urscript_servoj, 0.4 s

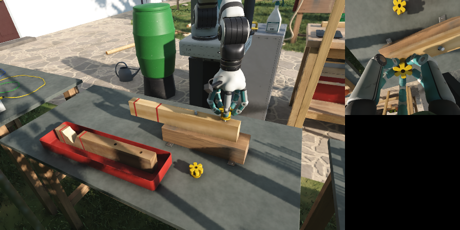R joints -27 34 94 0 52 -167, 569 265 186, 0 0 -100, -97 -25 0, 40, tips 0 -23 146, 25 -8 147, 18 25 146, -18 25 146, -25 -8 146. Torso joints 719. Base. Camera 1178 403 584, -72 -41 -56, -46 89 -6
servoj([-0.4781, 0.5909, 1.6453, 0.0015, 0.9028, -2.9208])
rq_move(190)
set_thumb([0.000, -0.023, 0.146])
set_index([0.025, -0.008, 0.147])
set_middle([0.018, 0.025, 0.146])
set_ring([-0.018, 0.025, 0.146])
set_little([-0.025, -0.008, 0.146])
set_torso([0.719])
set_base([0.000, 0.000, 0.0000])

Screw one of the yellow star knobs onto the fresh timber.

servoj([-0.4783, 0.6035, 1.6497, 0.0015, 0.8854, -2.9204])
rq_move(214)
set_thumb([0.000, -0.016, 0.142])
set_index([0.012, 0.001, 0.140])
set_middle([0.009, 0.011, 0.139])
set_ring([-0.008, 0.012, 0.139])
set_little([-0.013, 0.000, 0.140])
set_base([0.000, 0.000, 0.0001])
